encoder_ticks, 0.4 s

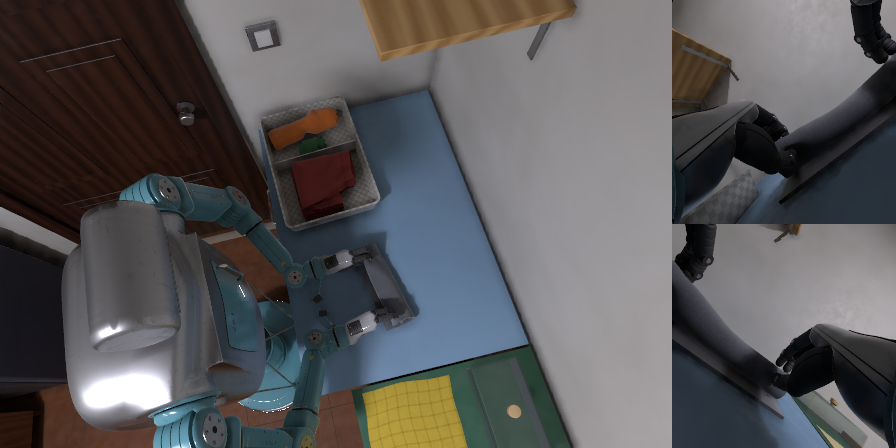R joints 24 22 -76 81 -75 -67 116, 485 -99 845, 81 0 -59, 59 0 81, 13, tips 16 38 123, 21 65 125, 4 66 125. L joints 24 20 -76 80 -75 -68 115, 482 85 845, 81 0 -59, -59 -1 -81, 14, tips 16 -37 122, 21 -65 124, 4 -67 124. Torso joints 383. Base. Camera 363 -256 2044, 5 37 -93, 95 -32 -7
2317,2302,1182,2968,1192,1282,3370,13,16,38,123,21,65,125,4,66,125,2316,2275,1178,2955,1192,1270,3361,14,16,-37,122,21,-65,124,4,-67,124,383,0,0,2048

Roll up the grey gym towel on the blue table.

2312,2353,1231,3145,1375,1310,3176,49,15,14,124,21,78,125,4,78,125,2309,2323,1229,3134,1374,1296,3162,50,16,-14,124,21,-79,125,4,-80,125,383,0,0,2048
